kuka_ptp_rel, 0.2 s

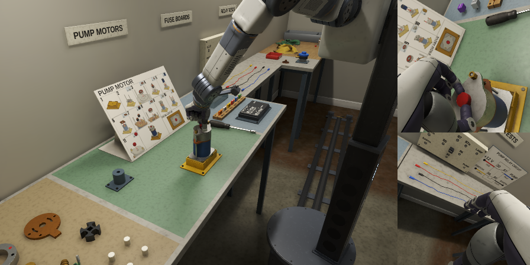R joints -46 65 92 129 93 -99 14, 305 -470 496, 0 0 -100, 100 0 0, 96, tips 15 -12 123, 21 106 124, 4 106 125, -13 107 122, -28 104 102. L joints 6 103 -63 100 4 19 66, 331 519 147, 0 0 -100, -85 52 0, 8, tips 18 -30 107, 18 -62 108, 6 -45 63, -10 -43 56, -22 -42 51. Torso joints 899. Camera -264 1165 608, 60 -64 -48, -73 -69 0

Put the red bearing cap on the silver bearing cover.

R: PTP_REL {A1 -0.02, A2 0.03, A3 -0.06, A4 -0.04, A5 -0.04, A6 0.05, A7 -0.01}
L: PTP_REL {A1 -0.19, A2 -0.20, A3 0.22, A4 -0.25, A5 -0.21, A6 0.05, A7 0.17}
L: GRIP(0.0)
